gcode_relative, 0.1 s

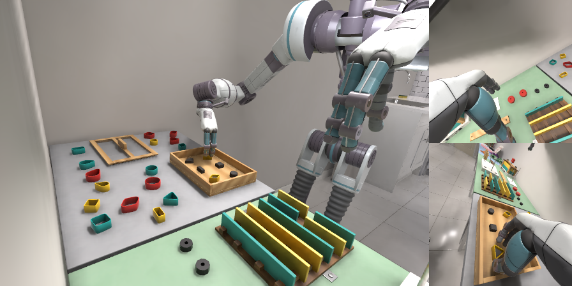R 414 -311 54, 0 -2 -100, 55 84 -2, 42, tips 21 27 153, 34 89 154, 9 89 154. L 598 280 333, 0 0 -100, -100 0 0, 119, tips 22 14 152, 30 -130 154, 6 -130 154. Base. Camera 991 404 416, -61 -72 -34, -78 63 7

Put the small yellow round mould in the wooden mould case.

T1 G91 G1 X3.9 Y-11.9 Z10.4 A0.0 B0.0 C-3.0 S45.2
